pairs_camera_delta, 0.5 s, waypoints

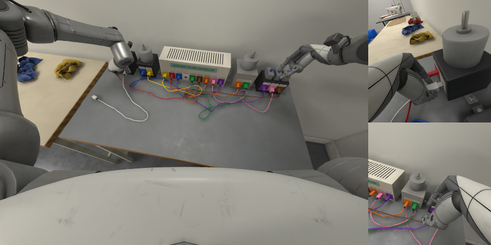R 393 -202 494, -33 36 87, 26 -85 45, 13, tips 15 30 134, 17 71 135, 7 47 80, -11 43 71. L -367 -310 758, 5 10 99, 99 12 -6, 5, tips 16 -36 134, 17 -65 136, 7 -48 67, -11 -47 60. Base. Head 0 62. Camera 1389, 0 -47 -88

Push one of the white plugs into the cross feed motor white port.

R: position x=+0 y=+0 z=+0 grip=-1 thumb thumb_x=+0 thumb_y=-1 thumb_z=-1 index index_x=+0 index_y=+0 index_z=+1 middle middle_x=+0 middle_y=+0 middle_z=+0 ring ring_x=+0 ring_y=-1 ring_z=+0 | L: position x=+1 y=-3 z=+0 grip=-5 thumb thumb_x=+2 thumb_y=-12 thumb_z=-3 index index_x=+2 index_y=+13 index_z=-5 middle middle_x=+0 middle_y=+0 middle_z=+1 ring ring_x=+0 ring_y=+0 ring_z=+0 | base forward=+0 left=+0 turn_left=+0.0
